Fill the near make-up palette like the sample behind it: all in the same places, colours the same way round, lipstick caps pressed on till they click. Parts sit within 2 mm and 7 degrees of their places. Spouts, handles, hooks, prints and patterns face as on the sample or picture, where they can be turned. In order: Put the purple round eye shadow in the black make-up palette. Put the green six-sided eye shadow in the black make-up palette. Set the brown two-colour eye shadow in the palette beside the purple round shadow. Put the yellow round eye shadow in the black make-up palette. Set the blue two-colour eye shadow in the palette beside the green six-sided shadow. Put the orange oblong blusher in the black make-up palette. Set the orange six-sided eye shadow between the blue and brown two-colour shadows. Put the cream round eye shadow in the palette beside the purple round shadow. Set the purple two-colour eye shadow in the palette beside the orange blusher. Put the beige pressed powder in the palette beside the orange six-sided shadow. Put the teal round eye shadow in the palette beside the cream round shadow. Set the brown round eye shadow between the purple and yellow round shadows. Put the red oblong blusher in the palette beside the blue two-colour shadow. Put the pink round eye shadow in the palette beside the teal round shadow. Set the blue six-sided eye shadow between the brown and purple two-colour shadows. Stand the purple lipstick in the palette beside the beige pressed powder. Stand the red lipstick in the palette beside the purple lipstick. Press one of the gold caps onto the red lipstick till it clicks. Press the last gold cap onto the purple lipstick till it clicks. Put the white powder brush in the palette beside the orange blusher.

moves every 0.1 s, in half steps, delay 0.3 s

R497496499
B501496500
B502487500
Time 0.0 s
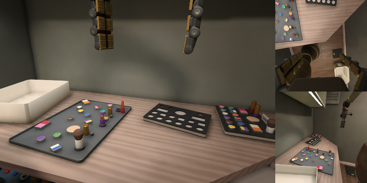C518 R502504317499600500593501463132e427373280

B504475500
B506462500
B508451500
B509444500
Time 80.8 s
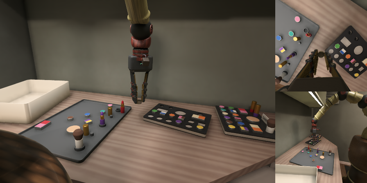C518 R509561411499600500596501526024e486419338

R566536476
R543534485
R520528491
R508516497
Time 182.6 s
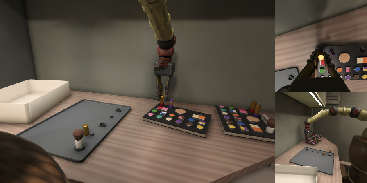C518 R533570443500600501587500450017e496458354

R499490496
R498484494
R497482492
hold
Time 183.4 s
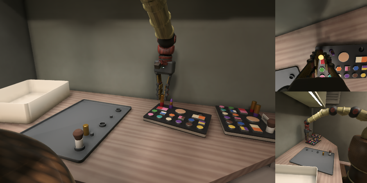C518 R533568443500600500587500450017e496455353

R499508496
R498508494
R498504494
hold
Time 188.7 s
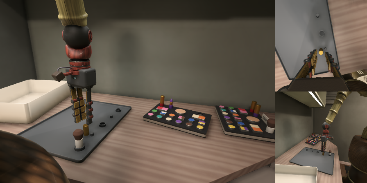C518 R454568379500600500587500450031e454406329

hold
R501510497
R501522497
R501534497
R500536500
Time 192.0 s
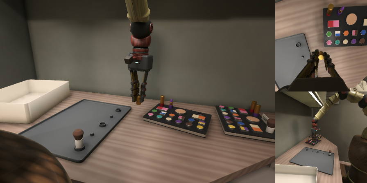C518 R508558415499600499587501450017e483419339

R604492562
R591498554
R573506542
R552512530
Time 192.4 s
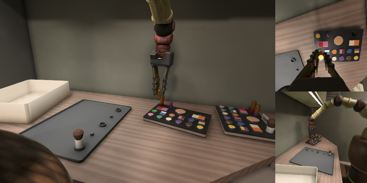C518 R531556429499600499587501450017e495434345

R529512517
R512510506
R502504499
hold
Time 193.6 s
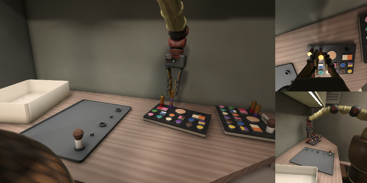C518 R544560438499600500587500450017e501450349

R498510497
R498510497
R499508496
R499506496
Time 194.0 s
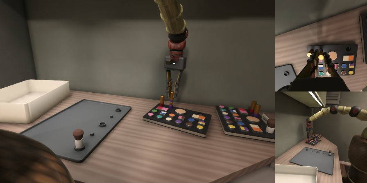C518 R544563438499600500587500450017e501452350

R499504496
R498502497
R498504497
R499506496
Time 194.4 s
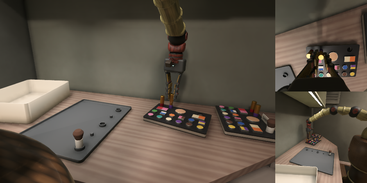C518 R544565438499600500587500450017e501453350

R499506496
hold
hold
hold
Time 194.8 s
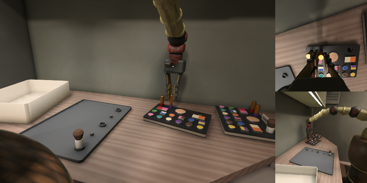C518 R543567438500600500587500450017e502454350

hold
hold
R499506496
R499514496
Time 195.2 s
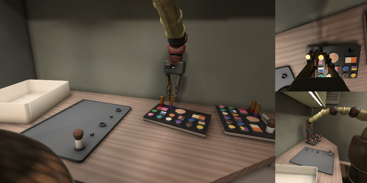C518 R544567438499600500587500450017e502454350

R498522494
R497522495
R496526491
R495534489
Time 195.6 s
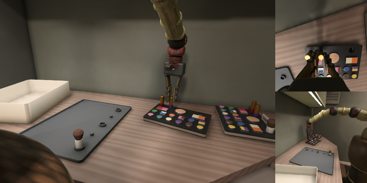C518 R544569438499600500587500450017e502456350

R495538489
R495538489
hold
hold
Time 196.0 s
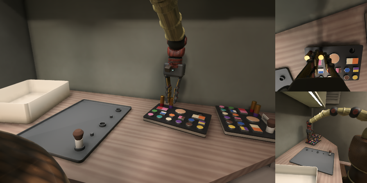C518 R543570437500600501587500450017e502457351

R497520492
R498502497
R499492498
R498484497
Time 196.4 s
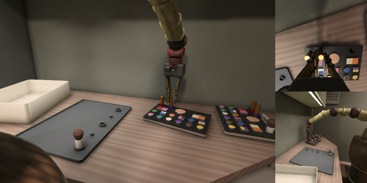C518 R544570438500600501587500450017e502458351

hold
hold
hold
hold
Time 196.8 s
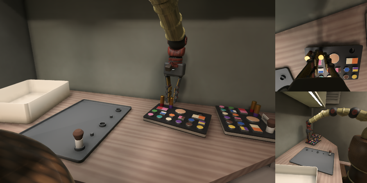C518 R544569438499600499587500450017e502456350

hold
R501502497
R501506497
R498506497
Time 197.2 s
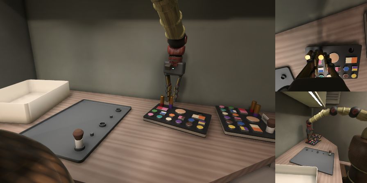C518 R543568438500600500587500450017e502455350

R498502497
R498500497
hold
hold
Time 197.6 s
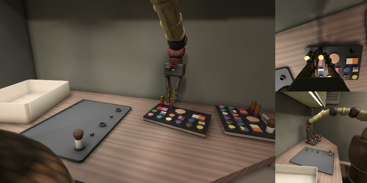C518 R544570438500600500587500450017e502456350

R498500497500500500511
hold
hold
hold
hold
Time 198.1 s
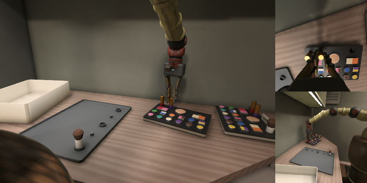C518 R544570438500600500587500450017e502457351

hold
hold
hold
hold
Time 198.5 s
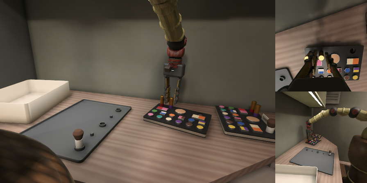C518 R543570438500600500587500450028e502457351

R501482497
R501464497
R499436496
R492424488500500500515
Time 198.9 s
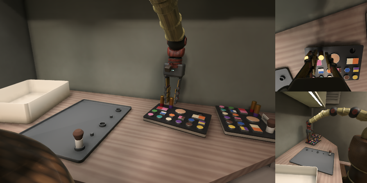C518 R543570438500600500587500450028e502456350

R466432468
R437454444
R412470425
R399476414
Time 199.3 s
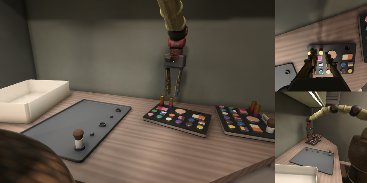C518 R541557435500600500587500450029e499443347

R392486407
R393490404
R394494406
R394496406
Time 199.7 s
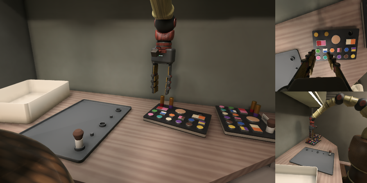C518 R522552418500600501587500450043e489420338

R394498406
R394498406
R394500406
R394504406
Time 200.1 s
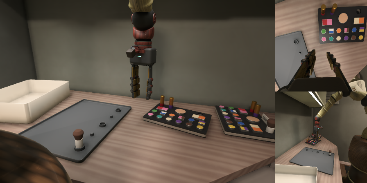C518 R500552399501600501587500450043e478406329

R394508406
R394510406
R401512413
R412516422
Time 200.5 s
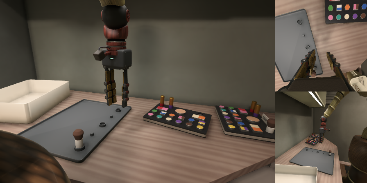C518 R478553379501600500587500450043e466397320

R431520438
R447520454
R468520471499500503500
R483516482
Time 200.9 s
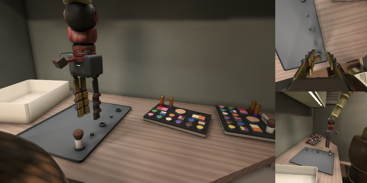C518 R460557363501600500587499450043e457394314

R494510492
hold
hold
hold
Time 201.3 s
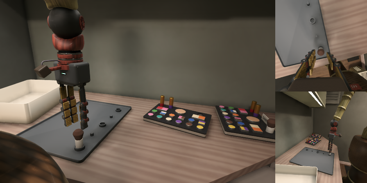C518 R455560359500600500587500450043e454396315

R501508497
R500522500
R502536499
R502538499
R501532494
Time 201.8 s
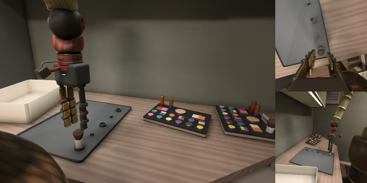C518 R455562359500600500587500450043e455397317

R501520497501500502481
R501508497
R501502497
R501498497
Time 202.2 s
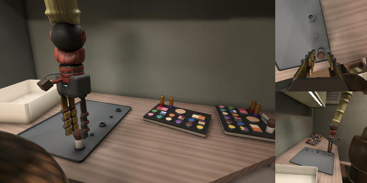C518 R455570359500600500587500450043e455403322

hold
hold
hold
hold
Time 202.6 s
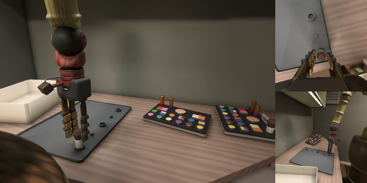C518 R455571359499600500587501450038e455403323

hold
hold
R501482497
R504468499
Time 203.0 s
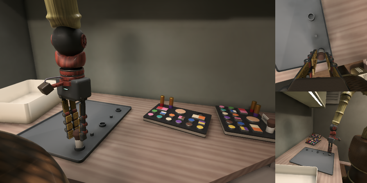C518 R455571359499600500587501450030e455403323

R527462511
R555464523
R584470537
R602476546499500498500
R614480553
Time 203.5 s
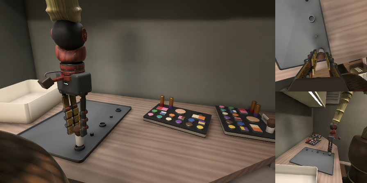C518 R458565360499600500587501450030e458399319

R618482555
R619482557
R621486555
R621488555
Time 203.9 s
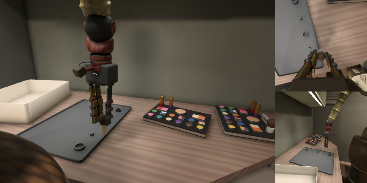C518 R479561371499600499587501450030e470401321

R622490554
R622490557
R622492557
R622494557
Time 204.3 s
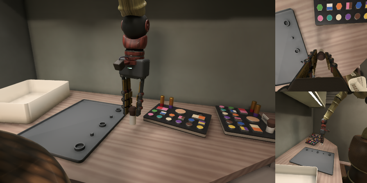C518 R503559384499600499587501450030e483406325

R622496557
R622498557
R621500555
R619502557
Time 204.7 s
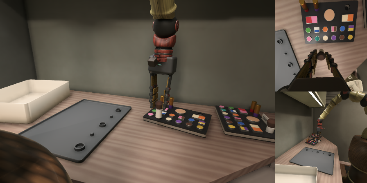C518 R528558396499600499587501450030e496417330

R616504556
R606508551
R594510545
R573514535
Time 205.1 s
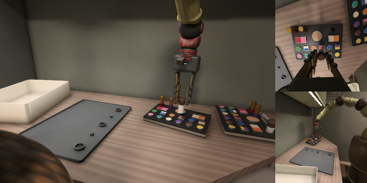C518 R554558409498600499587501450030e509433336

R551516525
R526514513
R509510506
R500504500
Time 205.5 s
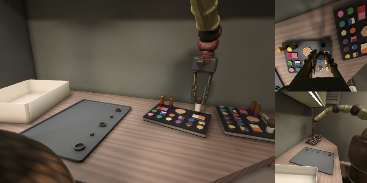C518 R572562418498600499587501450030e517451339

hold
Re505516507
hold
hold
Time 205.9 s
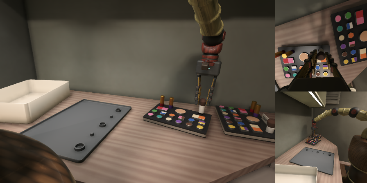C518 R575564420499600500587501450030e518455340

hold
hold
hold
R493494497
